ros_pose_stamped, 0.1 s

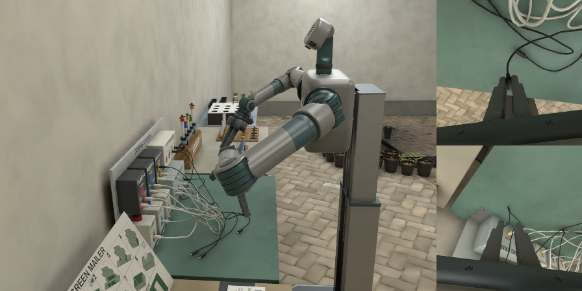R 498 -399 195, 47 33 -82, -58 82 0, 22. L 357 170 108, -23 -7 -97, 32 -95 -1, 11. Base. Camera 288 1671 887, 11 -94 -31, -99 -11 -3
right_pose: {position: {x: 0.4979, y: -0.3993, z: 0.1953}, orientation: {x: -0.289, y: 0.908, z: 0.092, w: 0.288}}
right_gripper: {position: 0.0219}
left_pose: {position: {x: 0.3573, y: 0.1699, z: 0.1079}, orientation: {x: 0.979, y: 0.163, z: -0.123, w: 0.017}}
left_gripper: {position: 0.0109}
base: {forward: 0.0000, left: 0.0000, turn_left: 0.000}

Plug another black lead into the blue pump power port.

right_pose: {position: {x: 0.4977, y: -0.3992, z: 0.1955}, orientation: {x: -0.289, y: 0.908, z: 0.092, w: 0.288}}
left_pose: {position: {x: 0.4028, y: 0.1668, z: 0.1364}, orientation: {x: 0.928, y: 0.352, z: -0.115, w: 0.041}}
left_gripper: {position: 0.0000}
base: {forward: 0.0002, left: 0.0001, turn_left: 0.000}
